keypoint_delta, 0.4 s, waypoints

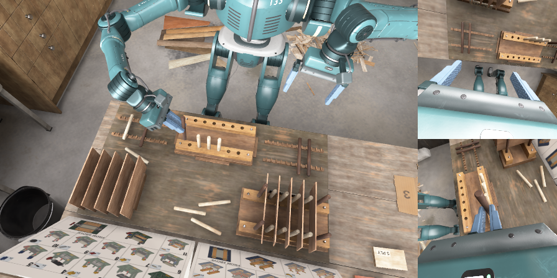R -88 705 388, 66 73 -18, -24 -2 -97, 11. L 270 587 429, -17 98 -14, -95 -13 27, 110. Base. Camera 874, 0 90 44, 100 0 0

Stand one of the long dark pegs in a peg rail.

R511528494504494488507496508 L500500500
